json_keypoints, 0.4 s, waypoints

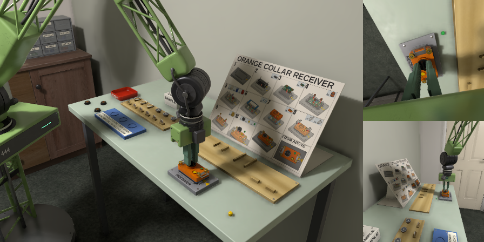R 832 10 867, 0 0 -100, 56 83 0, 14. Camera 1069 -729 1410, -30 84 -46, 94 33 -1
{"arm": {"points": [832.6, 10.4, 987.0, 822.7, -4.0, 867.1, 841.8, 24.2, 867.0]}}

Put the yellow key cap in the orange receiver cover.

{"arm": {"points": [865.3, -16.8, 1013.3, 853.6, -34.7, 893.3, 877.2, 0.1, 893.2]}}
